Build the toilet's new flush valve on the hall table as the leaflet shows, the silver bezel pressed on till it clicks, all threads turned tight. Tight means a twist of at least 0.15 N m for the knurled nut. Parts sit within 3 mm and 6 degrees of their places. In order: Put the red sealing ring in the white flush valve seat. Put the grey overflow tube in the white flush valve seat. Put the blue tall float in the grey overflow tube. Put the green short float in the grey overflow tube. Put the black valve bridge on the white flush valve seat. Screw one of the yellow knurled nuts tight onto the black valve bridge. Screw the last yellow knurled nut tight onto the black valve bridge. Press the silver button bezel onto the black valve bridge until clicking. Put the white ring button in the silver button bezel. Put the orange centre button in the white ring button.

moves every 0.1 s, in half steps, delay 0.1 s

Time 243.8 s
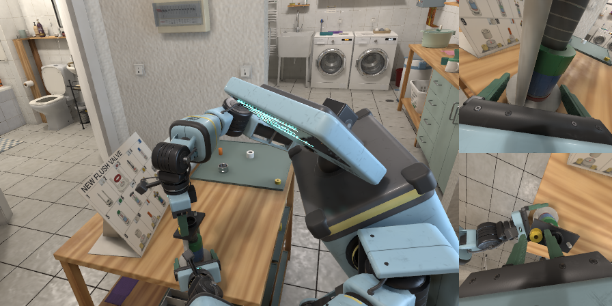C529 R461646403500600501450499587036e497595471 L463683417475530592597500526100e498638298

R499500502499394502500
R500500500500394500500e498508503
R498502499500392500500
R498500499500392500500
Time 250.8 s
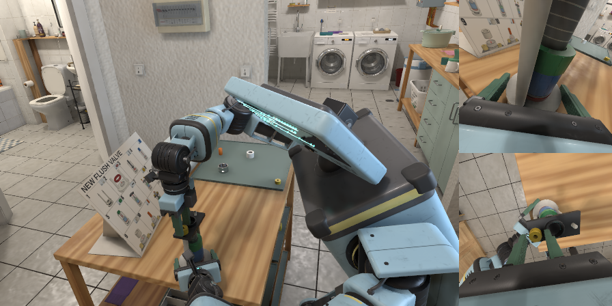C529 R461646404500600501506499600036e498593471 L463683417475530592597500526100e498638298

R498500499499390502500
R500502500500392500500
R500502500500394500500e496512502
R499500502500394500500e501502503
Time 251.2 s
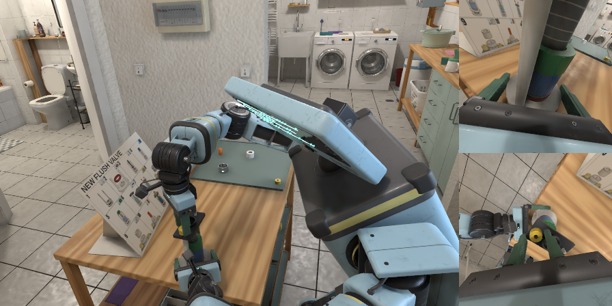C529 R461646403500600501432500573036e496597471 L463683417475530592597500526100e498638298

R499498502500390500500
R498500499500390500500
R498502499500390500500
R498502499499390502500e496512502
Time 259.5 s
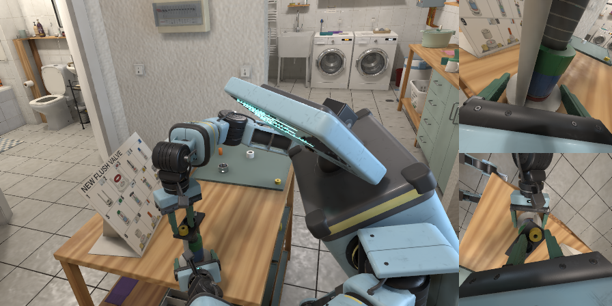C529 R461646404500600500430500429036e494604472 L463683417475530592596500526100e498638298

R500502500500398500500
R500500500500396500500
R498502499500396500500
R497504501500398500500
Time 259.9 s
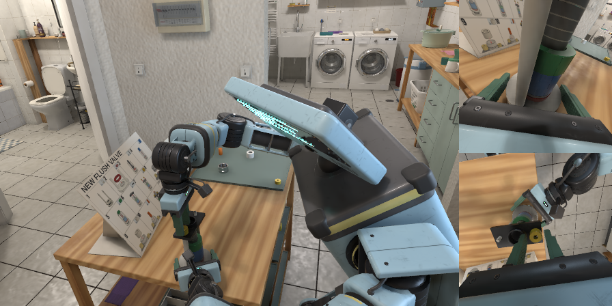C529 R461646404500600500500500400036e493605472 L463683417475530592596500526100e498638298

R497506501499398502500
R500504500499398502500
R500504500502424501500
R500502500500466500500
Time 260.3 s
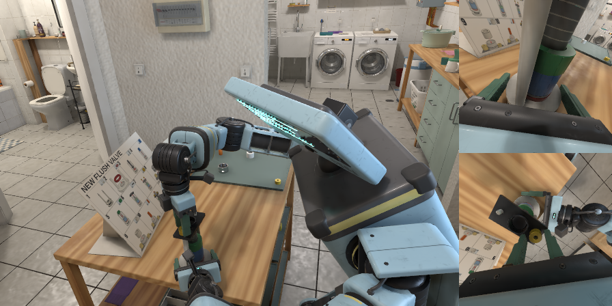C529 R461647404500600501564501423036e493608471 L463683417475530592597500526100e498638298

R498500499500492500500
R499500502
R500500500500502500477
R499502502500530500500
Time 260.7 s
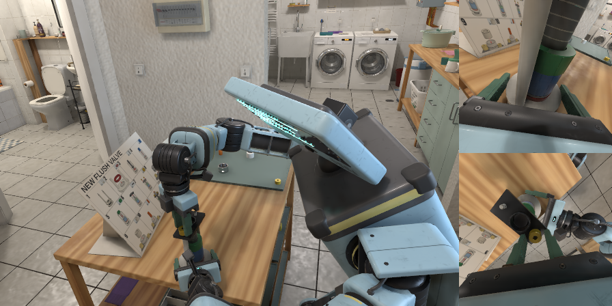C529 R461647404500600500566500425030e493608472 L463683417475530592597500526100e498638298

R497502501500574500500e501490498
R498502499501602498500
R498502499501610498500
R498502499500610500500
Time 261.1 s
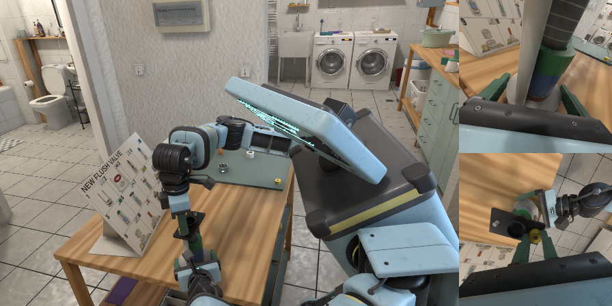C529 R461647404500600501506501400023e493606472 L463683417475530592597500526100e498638298

R500502500500610500500e506484506
R499502502500610500500
R499502502501610498500
R499502502501612498500
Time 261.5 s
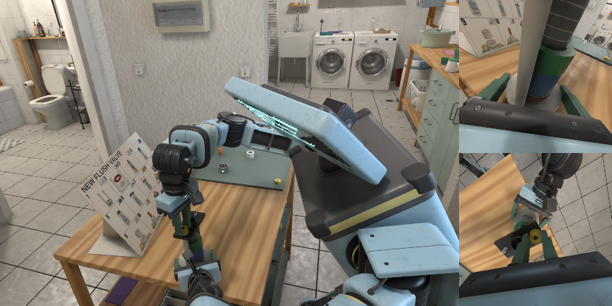C529 R461647403500600501430500428023e494603472 L463683417475530592597500526100e498638298

R499502502501612498500
R500502500501610498500
R500502500499610497500e506482499
R500502500499610497500
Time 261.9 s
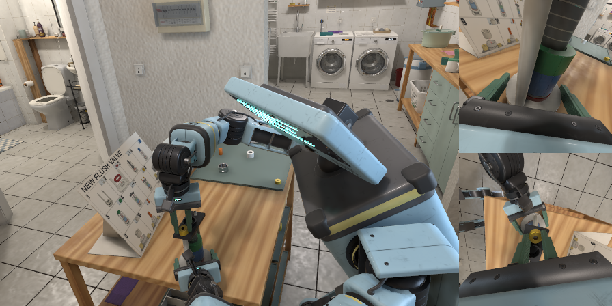C529 R461647403499600500400499504023e495600472 L463683417475530592597500526100e498638298

R502502501499610497500
R502502501499610497500
R502502501499610497500
R502502501499610497500
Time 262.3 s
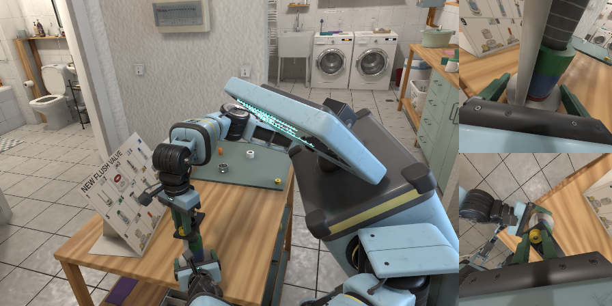C529 R461647403499600501435499576023e496597472 L463683417475530592596500526100e498638298

R502502501499610497500e508480495
R502502501499610497500
R501502498499612497500
R501502498499610497500
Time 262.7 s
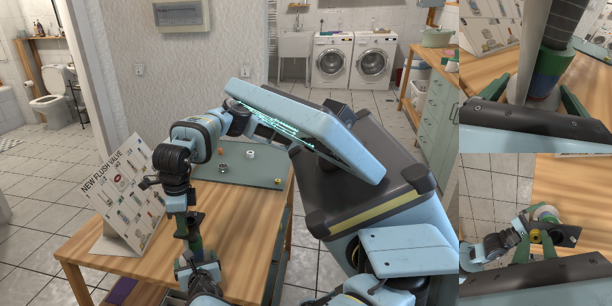C529 R460647404499600501513499599023e498593471 L463683417475530592596500526100e498638298

R503502499499610497500
R503502499498610499500e510476495
R501502498498610499500
R501504498499610497500
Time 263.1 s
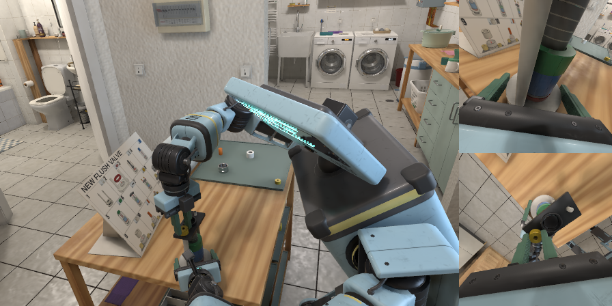C529 R461647404500600501582500557023e500588470 L463683417475530592596500526100e498638298

R501504498499610497500
R501504498500582500500
R501502498501538498500
hold
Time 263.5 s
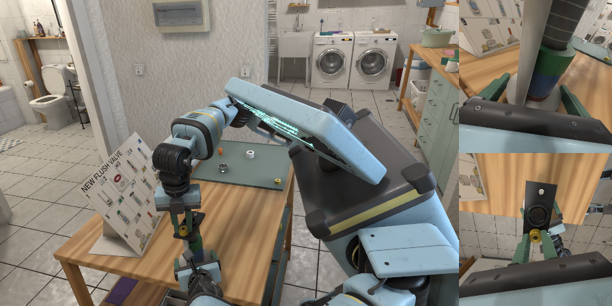C529 R461647404500600501600500502023e502585468 L463683417475530592596500526100e498638298

hold
R501502498498498499513
hold
hold
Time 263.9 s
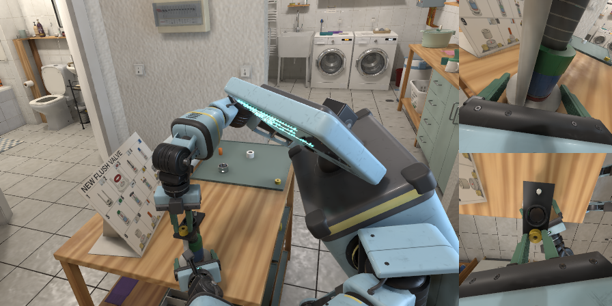C529 R461647404500600500600500502036e502585468 L463683417475530592596500526100e498638298

hold
R497500501500490500500
R497498501500452500500
R498498499500416500500
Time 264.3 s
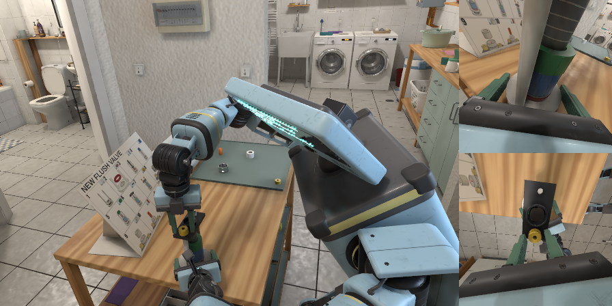C529 R461647403500600500598500518036e501586469 L463683417475530592596500526100e498638298

R499498502500400500500e492514505
R499496502500398500500
R500496500499396502500
R498500499499396502500
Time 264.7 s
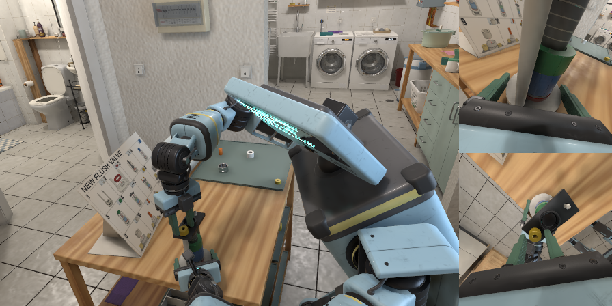C529 R461646404500600500558500581036e499590470 L463683417475530592596500526100e498638298

R498500499500398500500
R498500499500398500500
R499500502499398502500
R499500502499398502500
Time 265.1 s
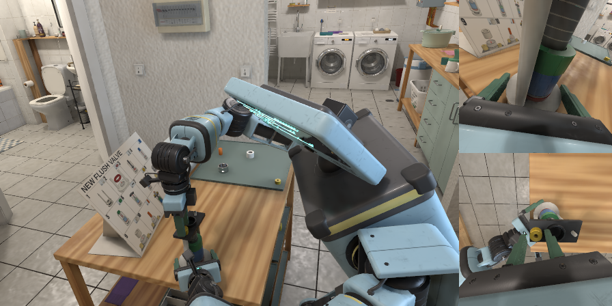C529 R461646403500600500485500599036e497594471 L463683417475530592597500526100e498638298

R499502502500398500500e494512501
R498502499500396500500
R498500499499396502500
R500500500499398502500
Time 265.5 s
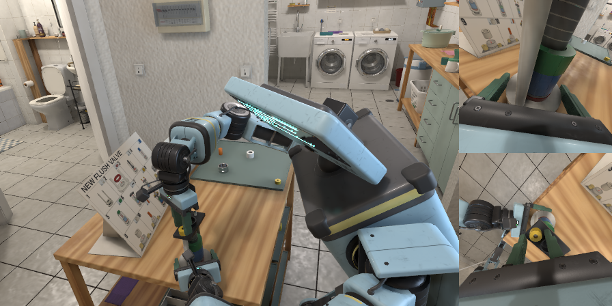C529 R461646403500600500420500560036e496598472 L463683417475530592597500526100e498638298

R499500502500398500500
R500502500500398500500
R498500499500398500500
R499500502500398500500e499506502
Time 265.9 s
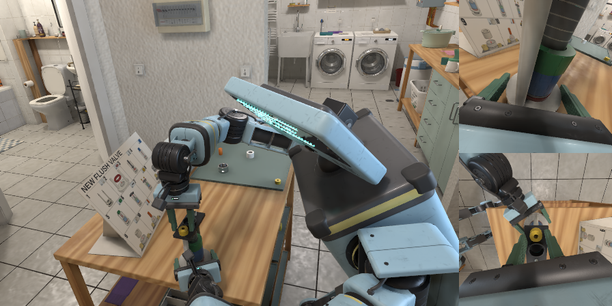C529 R461646404500600501401500487036e494602472 L463683417475530592597500526100e498638298

R498500499499398502500
R497500501499398502500
R500502500500396500500
R500502500500396500500
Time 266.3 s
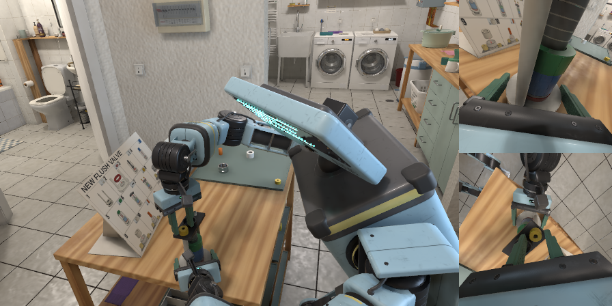C529 R461646404500600500438500422036e494604472 L463683417475530592597500526100e498638298

R500502500500396500500
R499502502500398500500
R497502501499398502500
R498504499499398502500e498504499
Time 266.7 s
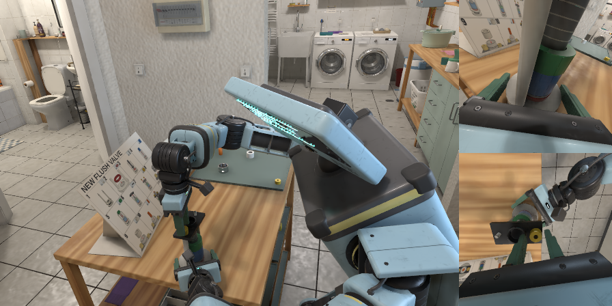C529 R461646404500600500511500401036e493607472 L463683417475530592597500526100e498638298

R500506500502398501500
R500504500502406501500
R500502500500444500500
R497500501
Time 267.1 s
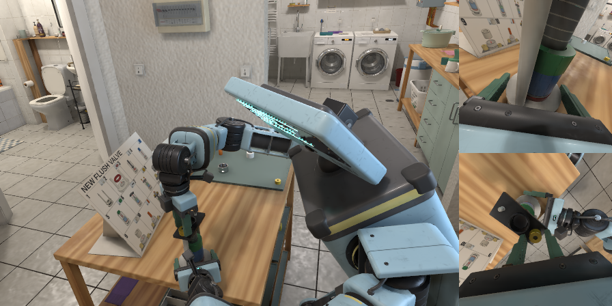C529 R461647403500600501567501426036e493608471 L463683417475530592597500526100e498638298

R497500501500498500500
hold
R500502500500512500477
R500500500500552500500
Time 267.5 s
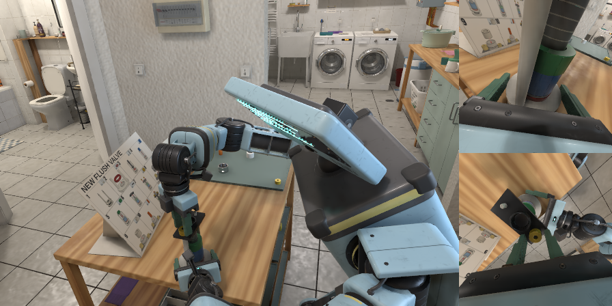C529 R461647404500600501565501424028e493608471 L463683417475530592597500526100e498638298

R500500500500590500500
R500500500500606500500
R500500500499610497500
R500500500499610497500e505484503
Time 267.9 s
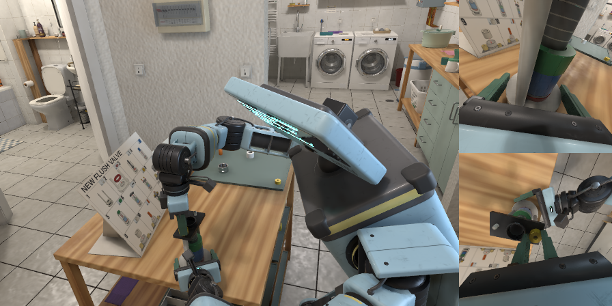C529 R461647404500600501497501400023e493607472 L463683417475530592596500526100e498638298

R500500500500604500500
R500500500500578500500
R499500502500550500500
R500500500500538500500
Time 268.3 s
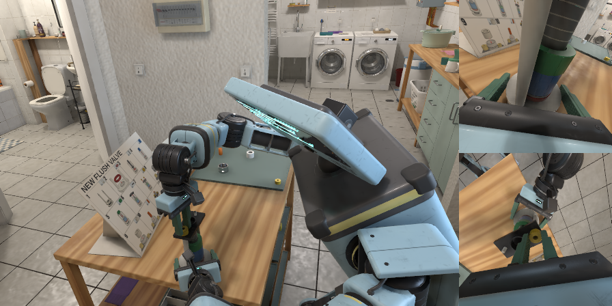C529 R461647403500600501442500419023e494604472 L463683417475530592597500526100e498638298

R500500500500538500500
R500500500500536500500
R500500500500542500500
R500500500501570498500
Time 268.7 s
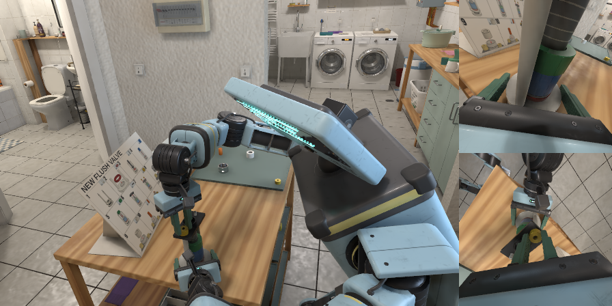C529 R461647403500600501420500440023e494603472 L463683417475530592597500526100e498638298

R500500500501596498500
R500500500499608497500
R500500500499610497500
R500500500501612498500e507480500
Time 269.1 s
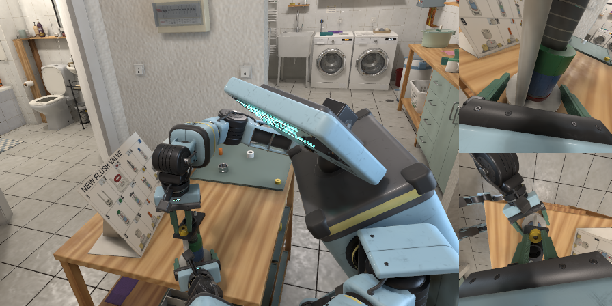C529 R461647403500600500401500512023e495601472 L463683417475530592596500526100e498638298

R500500500501612498500
R500500500501610498500
R502500501499610497500
R502500501499610497500
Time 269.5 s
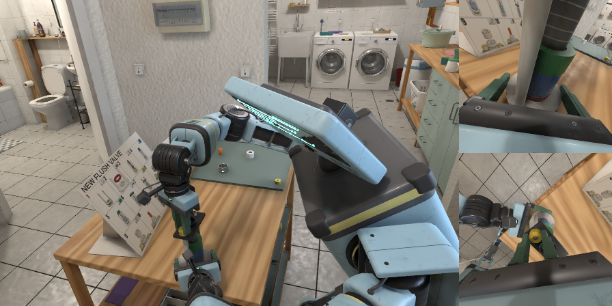C529 R461647404499600501443499582023e496597472 L463683417475530592596500526100e498638298

R500500500499610497500e509478496
R500502500499610497500
R501502498498602499500
R500500500500476500500 L500500500500500500500
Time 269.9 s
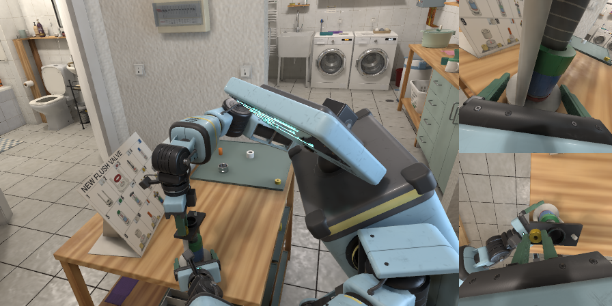C529 R461647404500600501518499598023e498593471 L463683417475530592597500526100e498638298

hold
hold
hold
hold
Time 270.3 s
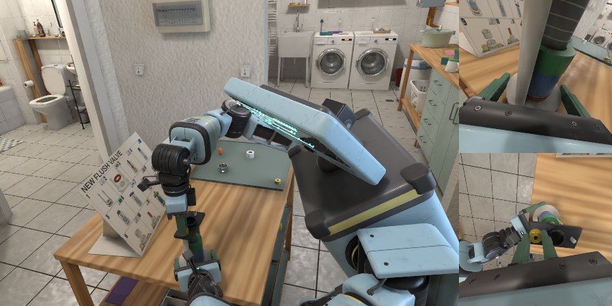C529 R460647404500600501490499600023e497595471 L463683417475530592596500526100e498638298

R500500500500516500500
R500500500500532500500
R500500500500536500500
R500500500500534500500
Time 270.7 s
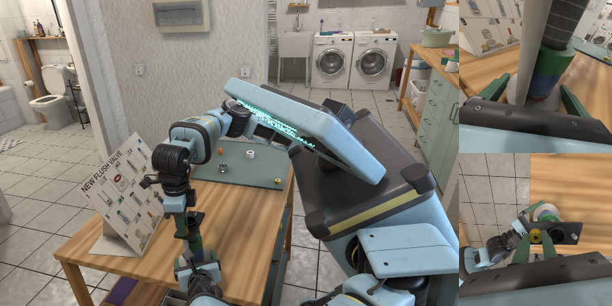C529 R460647404500600501508499600023e497594471 L463683417475530592597500526100e498638297

R500500500500522500500
hold
hold
R500500500500512500500
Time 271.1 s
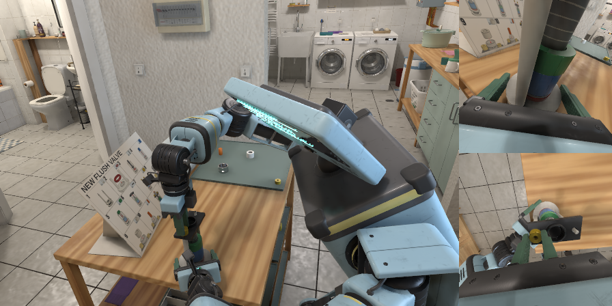C529 R460647404500600501517499598023e497594471 L463683417475530592597500526100e498638297

R500500500500524500500
R500500500500528500500
R500500500500526500500
R500500500500516500500
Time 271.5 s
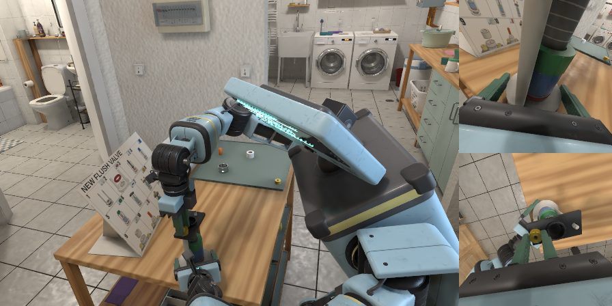C529 R460647404500600501535499594023e498593471 L463683417476530592597500525100e498639297

hold
hold
R500500500500502500526
hold
hold
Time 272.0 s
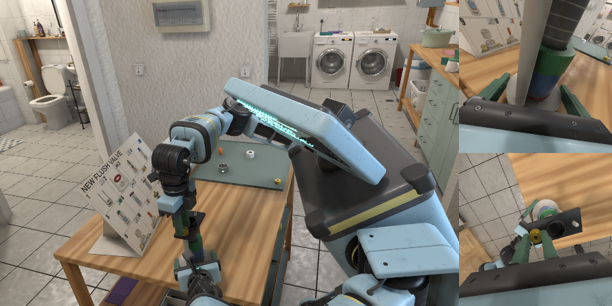C529 R460647404500600501537499593030e498593471 L463683417476530592597500526100e498638297

hold
R500498500
R500484500e506488499
R501466503497498501500e509480501
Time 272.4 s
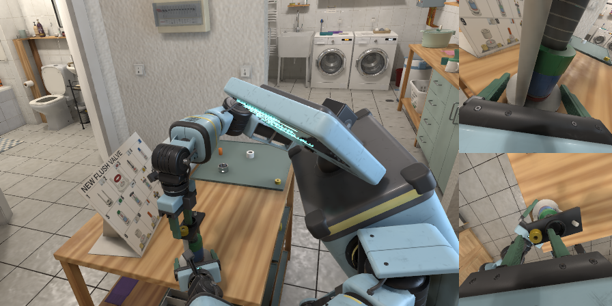C529 R460646404500600501537499593049e498592470 L463683417475530592597500526100e498638298

R505454510497494501500
R514452523500490500500
R533466549500482500500
R551484574500472500500
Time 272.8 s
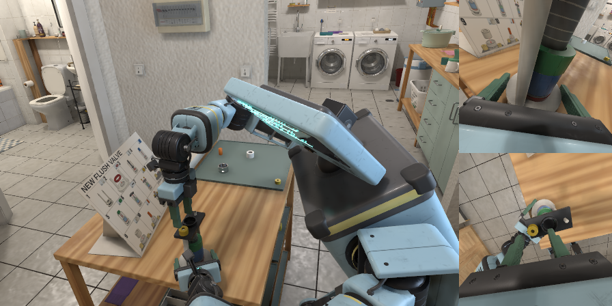C529 R463637407500600500531500595049e501587477 L463683417475530592597500526100e498638298

R558498590500468500500
R561506592500466500500
R561508592501464498500
R561508592501464498500e543512597
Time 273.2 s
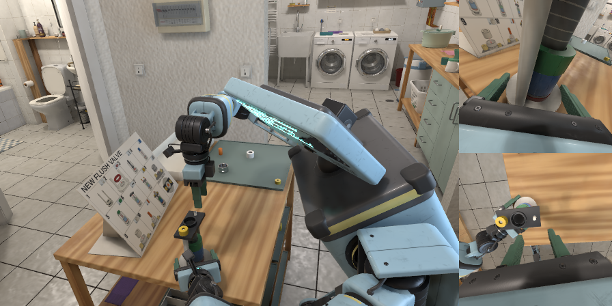C529 R475637426499600500508500600049e508588499 L463683417475530592597500526100e498638297

R563508593500464500500
R563506593500464500500
R563506593501466498500
R561506592501466498500
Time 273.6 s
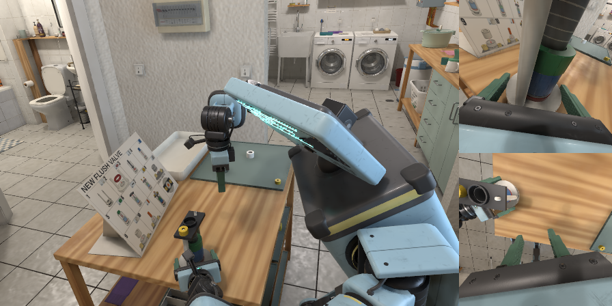C529 R489638446499600499481501598049e520593520 L463683417475530592597500526100e498638297

R563506593501464498500e573534580
R563506593503464499500e579536574
R563506593503464499500e583542568
R561506592501464498500e590546563
